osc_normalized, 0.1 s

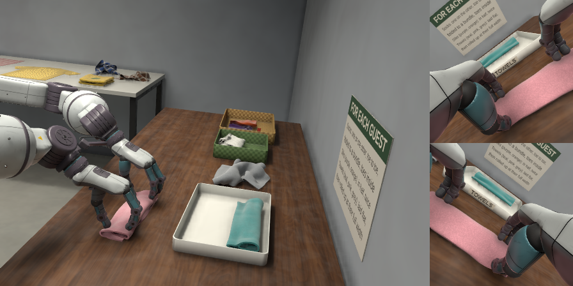R 891 -28 834, 19 -1 -98, 98 4 19, 44, tips 22 26 153, 30 90 154, 6 90 154. L 900 152 833, 19 0 -98, -98 9 -19, 44, tips 21 -26 153, 30 -90 154, 6 -90 155. Base. Camera 1219 -923 1402, -10 94 -33, 99 14 9

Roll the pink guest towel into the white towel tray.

[0.004, 0.001, 0.000, 0.000, 0.000, 0.000, 0.26, 0.000, 0.010, 0.000, 0.000, 0.000, 0.000, 0.000, -0.006, 0.000, 0.004, 0.001, 0.001, 0.000, 0.000, 0.000, 0.26, 0.000, -0.007, 0.000, 0.000, 0.000, 0.000, 0.000, 0.000, 0.000, 0.000, 0.000, 0.000]
